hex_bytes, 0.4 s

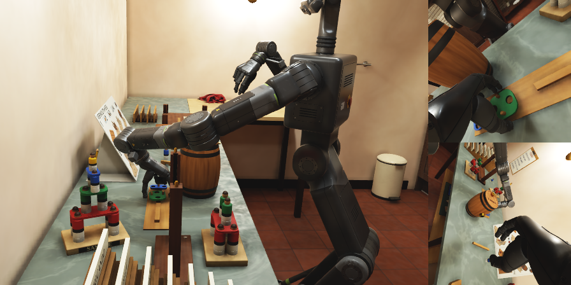R 129 260 1693, -35 93 6, -45 -11 -89, 39, tips 15 20 124, 24 73 126, 6 74 126, -10 40 66, -21 39 60. L -167 578 1289, 0 100 0, -98 0 -20, 73, tips 15 -3 125, 24 -90 125, 6 -91 126, -10 -40 66, -21 -40 59. Base. Camera 602, 1 28 96, 100 -5 0

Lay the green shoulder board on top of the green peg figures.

80080080080080080097D8008008008008008008008008008008008008008008008008008008008008006438017AA800800874800800873800800800800800800800800800800
